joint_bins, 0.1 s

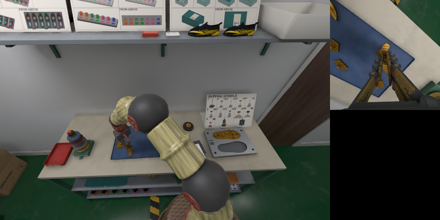R joints -27 25 29 84 1 41 2, 576 281 128, 1 1 -100, -41 91 1, 10. Torso joints 257. Base. Camera 55 172 950, 67 -21 -71, -30 -95 0

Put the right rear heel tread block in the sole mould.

135 121 131 136 128 124 131 13 128 128 128 128
